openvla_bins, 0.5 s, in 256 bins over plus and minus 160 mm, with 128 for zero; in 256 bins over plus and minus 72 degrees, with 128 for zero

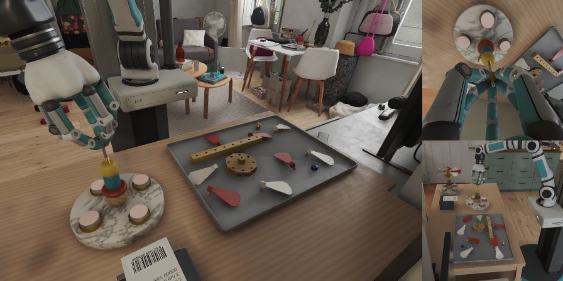R -203 -7 409, 25 79 56, 95 -31 1, 15, tips 0 -22 144, 19 -7 147, 8 10 145, -7 9 144, -17 -4 146. Base. Camera 431, 3 -83 -56

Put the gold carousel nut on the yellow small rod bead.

127 149 142 128 128 128 0 128 128 128 128 128 128 128 128 128 128 128 128 128 128 128 128 128 128
